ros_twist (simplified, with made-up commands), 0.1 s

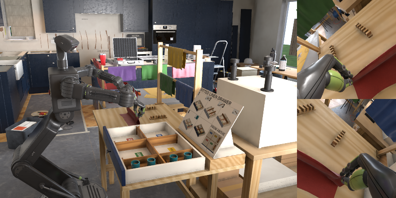R 507 -51 75, -10 1 -99, 99 -7 -10, 0, tips 15 37 124, 25 49 125, 6 49 125, -10 43 56, -22 42 51. L 515 199 73, -11 0 -99, -99 7 11, 0, tips 15 -33 125, 24 -46 124, 7 -48 126, -10 -43 56, -22 -41 51. Base. Camera -87 -1713 717, 36 89 -28, 93 -37 0

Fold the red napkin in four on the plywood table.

right_twist: {linear: {x: 0.057, y: -0.007, z: -0.047}, angular: {x: 0.05, y: 0.15, z: 0.00}}
right_gripper: {position: 0.000}
right_thumb: {thumb_x: 0.000, thumb_y: 0.000, thumb_z: 0.000}
right_index: {index_x: 0.000, index_y: 0.000, index_z: 0.000}
right_middle: {middle_x: 0.000, middle_y: 0.000, middle_z: 0.000}
right_ring: {ring_x: 0.000, ring_y: 0.000, ring_z: 0.000}
right_little: {little_x: 0.000, little_y: 0.000, little_z: 0.000}
left_twist: {linear: {x: 0.070, y: -0.006, z: -0.048}, angular: {x: 0.06, y: 0.05, z: 0.00}}
left_gripper: {position: 0.000}
left_thumb: {thumb_x: 0.000, thumb_y: 0.000, thumb_z: 0.000}
left_index: {index_x: 0.000, index_y: 0.000, index_z: 0.000}
left_middle: {middle_x: 0.000, middle_y: 0.000, middle_z: 0.000}
left_ring: {ring_x: 0.000, ring_y: 0.000, ring_z: 0.000}
left_little: {little_x: 0.000, little_y: 0.000, little_z: 0.000}
cmd_vel: {linear: {x: 0.000, y: 0.000}, angular: {z: 0.00}}
